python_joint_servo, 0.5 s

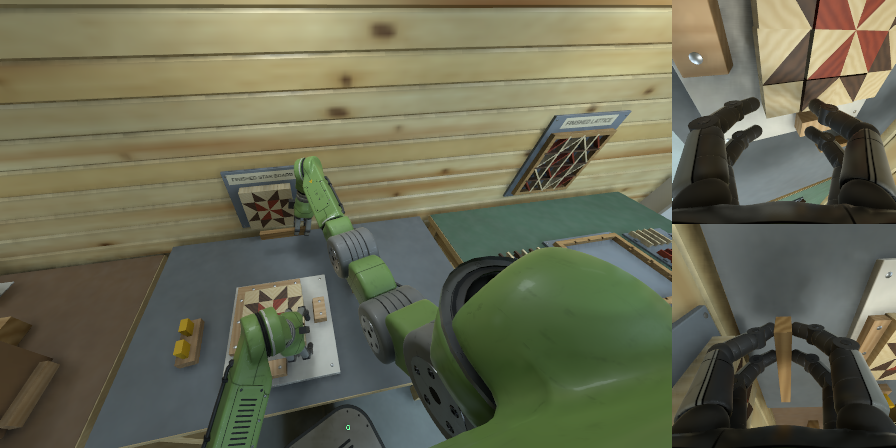R joints 7 40 36 28 147 126 -28, 681 -225 117, 8 19 -98, -93 37 0, 13, tips 18 -15 146, 18 14 145, -18 14 146, -18 -15 146. L joints -43 -40 69 88 145 117 -17, 353 -78 72, 22 -30 -93, 89 -32 32, 54, tips 18 35 147, 18 -35 147, -18 -35 146, -18 34 146. Torso joints 712. Base. Camera 104 -42 722, 62 -36 -70, -50 -86 0
right.servo_j([0.127, 0.698, 0.631, 0.492, 2.567, 2.200, -0.485])
right.gripper.move(0.013)
right.move_thumb(0.018, -0.015, 0.146)
right.move_index(0.018, 0.014, 0.145)
right.move_middle(-0.018, 0.014, 0.146)
right.move_ring(-0.018, -0.015, 0.146)
left.servo_j([-0.752, -0.701, 1.207, 1.532, 2.524, 2.038, -0.295])
left.gripper.move(0.054)
left.move_thumb(0.018, 0.035, 0.147)
left.move_index(0.018, -0.035, 0.147)
left.move_middle(-0.018, -0.035, 0.146)
left.move_ring(-0.018, 0.034, 0.146)
torso.move(0.712)
base.move(0.000, 0.000, 0.000)

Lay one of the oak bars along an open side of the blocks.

right.servo_j([0.113, 0.579, 0.739, 0.562, 2.519, 2.270, -0.426])
right.gripper.move(0.000)
right.move_thumb(0.018, -0.004, 0.141)
right.move_index(0.018, -0.002, 0.138)
right.move_middle(-0.018, -0.003, 0.138)
right.move_ring(-0.018, 0.003, 0.138)
left.servo_j([-0.655, -0.719, 1.368, 1.501, 2.337, 2.267, -0.300])
left.gripper.move(0.030)
left.move_thumb(0.018, 0.022, 0.147)
left.move_index(0.018, -0.024, 0.147)
left.move_middle(-0.018, -0.025, 0.146)
left.move_ring(-0.018, 0.025, 0.146)
